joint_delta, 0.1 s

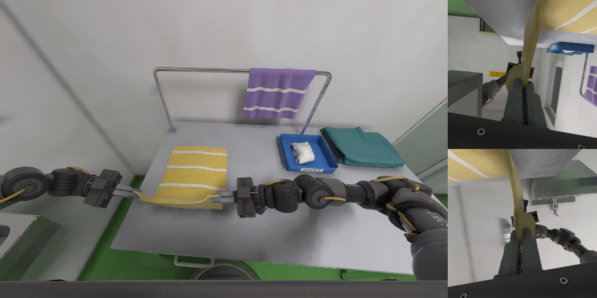R joints 52 41 -87 133 -12 -14 48, 341 25 945, 7 97 -24, -99 4 -13, 3. L joints 40 80 -64 114 -30 51 32, 359 290 944, -7 -97 -24, 99 -10 14, 3. Torso joints 710. Base. Head 0 47. Camera 130 0 1405, 68 0 -73, 0 -100 0

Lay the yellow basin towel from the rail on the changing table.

R503504500490496517531497 L503493502495489495528497 B500500500 E499500
